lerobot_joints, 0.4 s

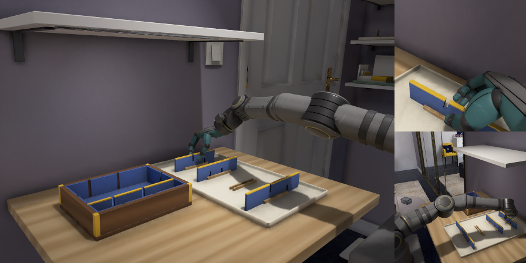R joints 163 -76 121 44 100 57 -27, 720 63 41, 0 46 -89, 100 1 0, 23, tips 13 21 104, 18 57 106, 3 58 105. Torso joints 446. Base. Camera -19 733 360, 72 -65 -23, -67 -74 3
{"j1.pos": 163.5, "j2.pos": -75.9, "j3.pos": 120.5, "j4.pos": 43.7, "j5.pos": 99.7, "j6.pos": 57.4, "j7.pos": -27.5, "grip.pos": 29, "thumb_x.pos": 12.8, "thumb_y.pos": 21.4, "thumb_z.pos": 104.3, "index_x.pos": 18.2, "index_y.pos": 57.2, "index_z.pos": 105.5, "middle_x.pos": 3.1, "middle_y.pos": 57.8, "middle_z.pos": 104.9, "t1.pos": 445.7, "forward.pos": 0.0, "left.pos": 0.0, "turn_left.pos": 0.0}

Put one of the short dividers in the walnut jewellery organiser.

{"j1.pos": 163.5, "j2.pos": -76.0, "j3.pos": 120.5, "j4.pos": 43.5, "j5.pos": 99.7, "j6.pos": 57.4, "j7.pos": -27.4, "grip.pos": 1, "thumb_x.pos": 13.8, "thumb_y.pos": 31.4, "thumb_z.pos": 104.3, "index_x.pos": 17.7, "index_y.pos": 45.2, "index_z.pos": 105.8, "middle_x.pos": 3.1, "middle_y.pos": 45.2, "middle_z.pos": 105.3, "t1.pos": 445.7, "forward.pos": 0.0, "left.pos": 0.0, "turn_left.pos": 0.0}
